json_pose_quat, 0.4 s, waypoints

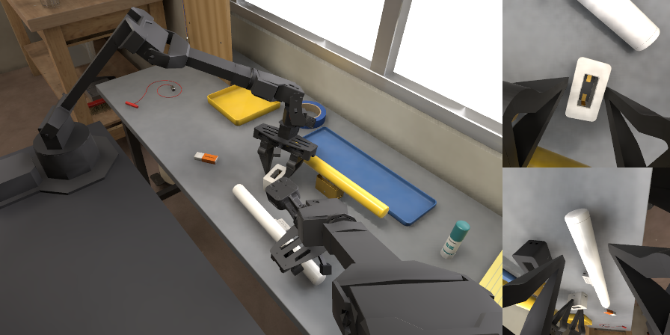R 334 -67 55, 18 24 -95, -98 6 -17, 56. L 444 155 34, -25 -7 -97, -31 95 1, 46. Camera 0 -352 677, 43 60 -68, 80 -60 -1
{"right": {"position": [0.334, -0.067, 0.055], "rotation": [0.148, -0.686, 0.712, 0.026], "gripper": 0.056}, "left": {"position": [0.444, 0.155, 0.034], "rotation": [0.130, 0.156, -0.979, 0.017], "gripper": 0.046}}

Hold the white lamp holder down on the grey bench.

{"right": {"gripper": 0.057}, "left": {"position": [0.441, 0.155, 0.023], "rotation": [0.131, 0.156, -0.979, 0.017]}}
